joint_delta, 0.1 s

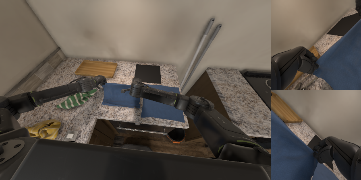R joints 54 13 -81 96 5 -80 78, 536 53 1012, 24 2 -97, 97 7 24, 0, tips 13 44 100, 21 49 105, 3 47 104, -11 42 102, -23 44 92. L joints 51 68 -77 111 19 -40 67, 535 282 1012, 24 -3 -97, -96 11 -24, 0, tips 10 -40 101, 18 -46 105, 2 -48 105, -11 -42 103, -23 -44 91. Torso joints 881. Base. Head 6 54. Camera 127 9 1541, 58 6 -81, 10 -100 0

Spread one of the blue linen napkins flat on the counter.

R498513502511501502498500t503521486i496481491m501491496r500500500l500500500 L500504500497503507497500t508475485i499518491m501509496r500500500l500499500 B500500500
